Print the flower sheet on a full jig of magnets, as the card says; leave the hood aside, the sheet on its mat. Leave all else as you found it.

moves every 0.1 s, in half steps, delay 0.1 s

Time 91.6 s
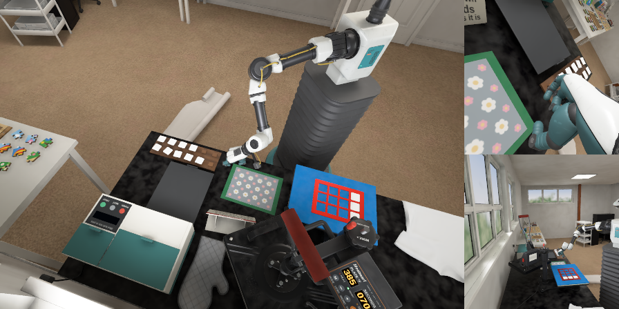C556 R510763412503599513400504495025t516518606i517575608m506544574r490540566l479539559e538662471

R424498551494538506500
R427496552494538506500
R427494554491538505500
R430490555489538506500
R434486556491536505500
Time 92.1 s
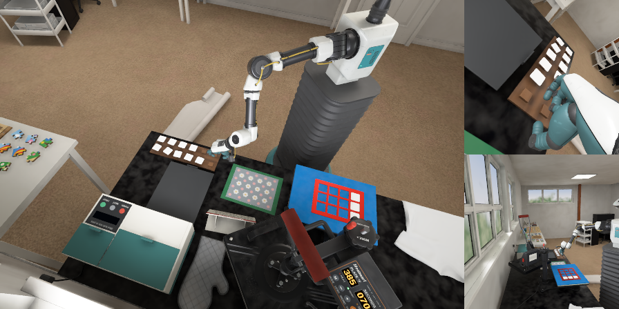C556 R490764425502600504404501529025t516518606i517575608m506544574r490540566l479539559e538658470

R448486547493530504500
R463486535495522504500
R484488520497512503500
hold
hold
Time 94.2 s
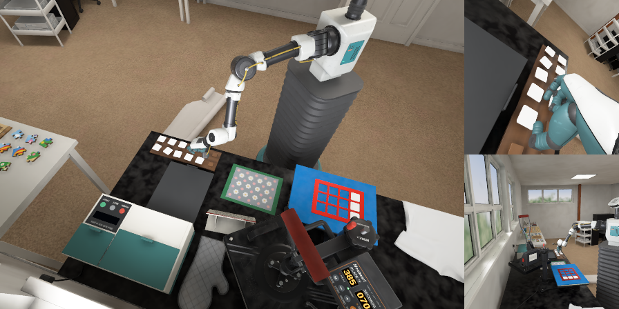C556 R468763424500600500407500538025t516518606i517575608m506544574r490540566l479539559e521657467

hold
hold
hold
hold
hold
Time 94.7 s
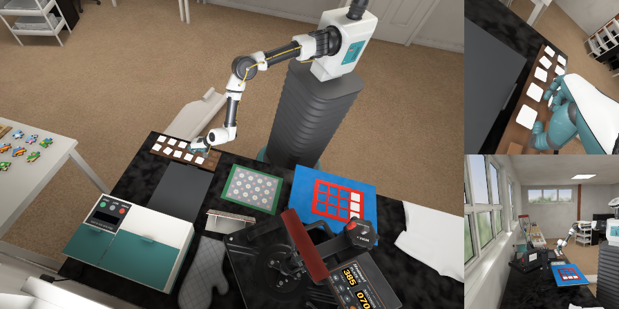C556 R467763425500600500407500538025t516518606i517575608m506544574r490540566l479539559e521658468

R505502503t500499500i499502500
R505516503
R508528506
R507530502
R507530502
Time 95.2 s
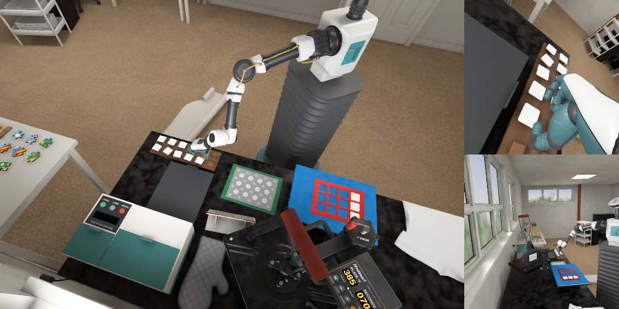C556 R468768425500600500407500538027t516518606i516576608m506544574r490540566l479539559e523673476

R506520500
R504506501
hold
hold
hold
hold
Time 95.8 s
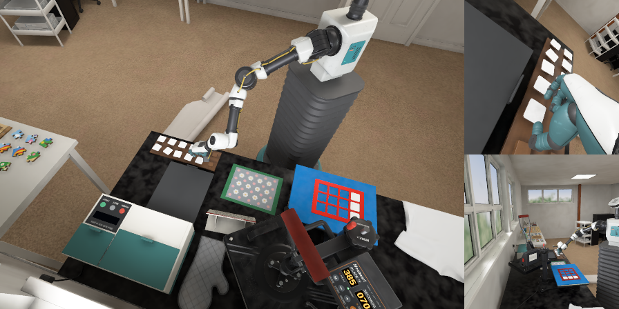C556 R468772425500600500407500538027t516518606i516576608m506544574r490540566l479539559e525679477

R506492500
hold
hold
hold
R500504500
R500514500
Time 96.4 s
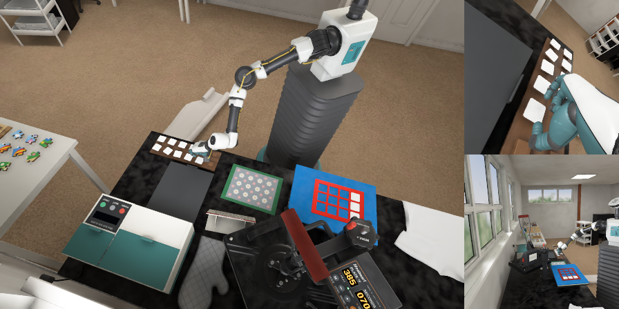C556 R468772425500600500407500538027t516518606i516576608m506544574r490540566l479539559e525679477

R502518501
R502512500
R504508501
R504504501
hold
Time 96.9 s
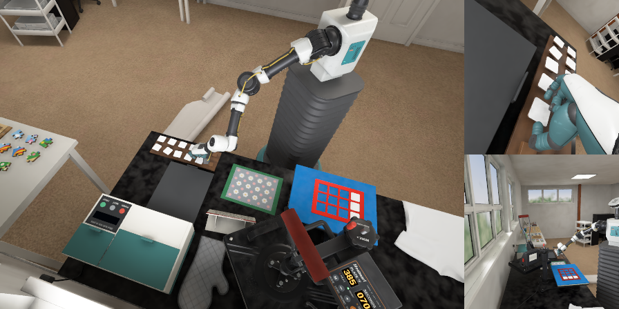C556 R468777425500600500407500538027t516518606i516576608m506544574r490540566l479539559e529687476

hold
hold
Rt501505500i501495500
hold
Ri501495500
Rt500502500i500495500
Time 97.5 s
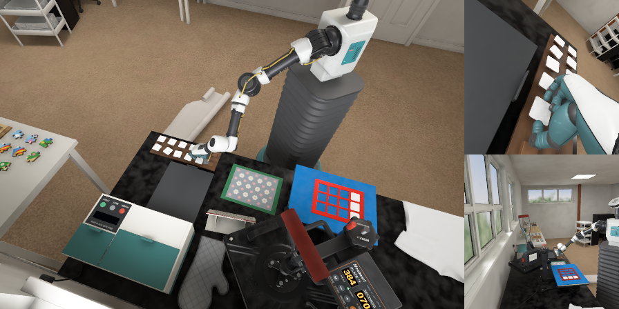C556 R468777425500600500407500538022t517521606i517573608m506544574r490540566l479539559e530687476

Rt500499500i500498499
Rt500501499i501497498m500500497r500500497l500500498
Rt500502499
Rt500505499i500496499m500500497r500500497l501500497
Rt500504499m500500497r500500497
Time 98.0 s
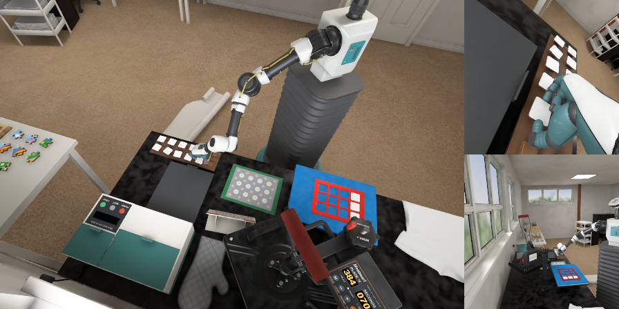C556 R468777425500600500407500538022t517521606i517571607m506544572r491540564l479539558e530687476

Rm500500497l501501498
Rm500500497r500500497l500500498
hold
Rm500500497r499501498l500500498
R502486501
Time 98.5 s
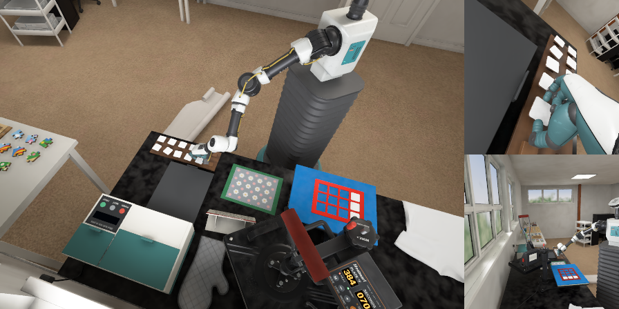C556 R468777424500600500407500538021t517521607i517571607m506544567r491540560l479539554e530687476

R508476498502498500500
R532464473506490500500i501495499m500501499r500501499l500501499
R561458446512482499500
R581456428514478499500
R587460429512476499500
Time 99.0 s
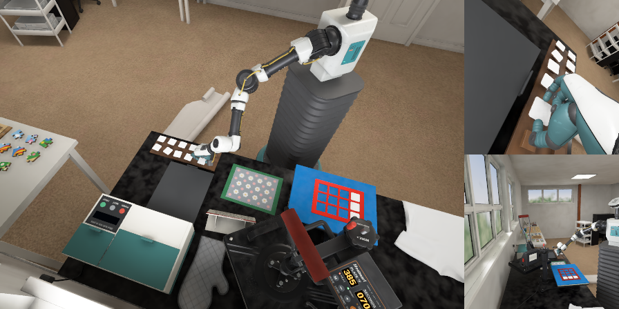C556 R473772419500600504405499531022t517521607i517571608m506545565r490541558l478540553e527683475

R592462431510476500500
R591466436510476498500
R595468441507474496500
R596470441505474497500
R597470445503474497500
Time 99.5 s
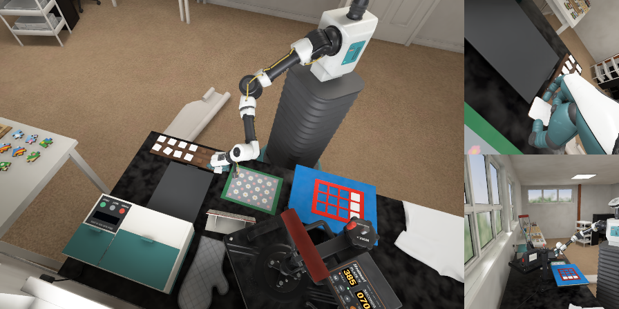C556 R499762401499599514400498507022t517521607i517571608m506545565r490541558l478541553e533689469

R600472446503474497500
R601470450501474498500
R601472452501474496500
R603472451499474496500
R602474454499474496500
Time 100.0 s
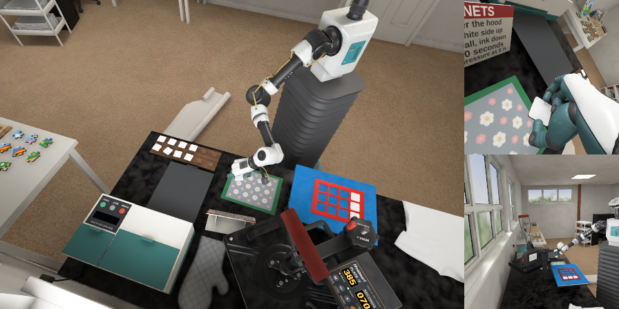C556 R521756388499599516401501486022t517521607i517571608m506545565r490541558l478541553e542698465

R602472456499474496500
R605472457499474496500
R607474457497472497500
R605474459497472497500
R603476460497472495500
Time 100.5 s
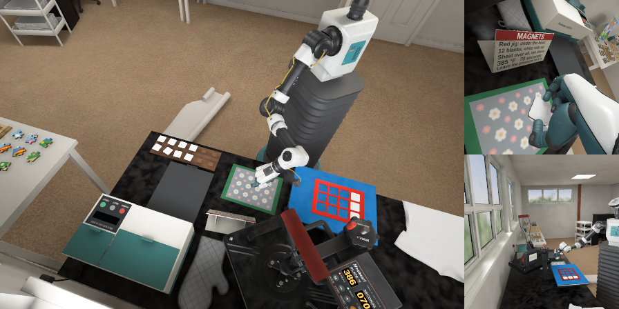C556 R551749375498599514408504461022t517521607i517571608m506545565r490541558l478541553e565711457

R606476461497472495500
R606480461497472495500
R606482463495472497500
R608484463495472497500
R609484464495472497500
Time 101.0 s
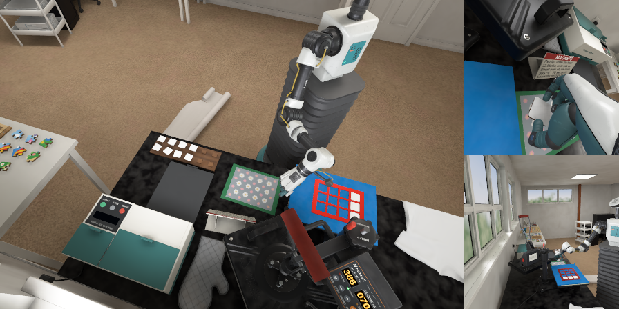C556 R575745365499599511419506441022t517521607i517571608m506545565r490541558l478541553e582715452

R607486465495470495500
R607492465495470495500
R609496464495470497500
R609498466493470498500
R612502468493468498500
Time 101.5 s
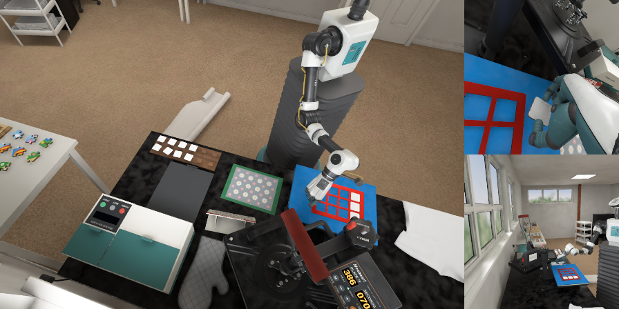C556 R605743354499600507440505420022t517521607i517571608m506545565r490541558l478541553e607713447

R608508469493466498500
R606518469493466498500
R598526473493466498500
R572528482493474498500
R543524489496484499500
